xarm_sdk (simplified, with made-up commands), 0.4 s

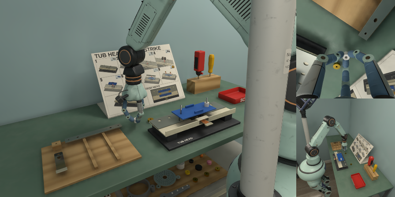R 431 205 38, 0 0 -100, 100 0 0, 12, tips 0 -13 147, 13 7 147, -12 7 146. Base. Camera -227 493 422, 82 -43 -39, -48 -88 -4
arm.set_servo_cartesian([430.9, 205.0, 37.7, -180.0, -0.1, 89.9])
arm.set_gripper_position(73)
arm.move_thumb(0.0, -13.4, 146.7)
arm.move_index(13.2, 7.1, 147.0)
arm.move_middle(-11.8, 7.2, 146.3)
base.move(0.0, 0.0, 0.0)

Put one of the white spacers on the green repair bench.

arm.set_servo_cartesian([430.6, 204.8, 34.4, -180.1, -0.2, 89.9])
arm.set_gripper_position(0)
arm.move_thumb(0.0, -7.3, 143.7)
arm.move_index(4.3, 1.8, 142.0)
arm.move_middle(-4.7, 4.1, 142.3)
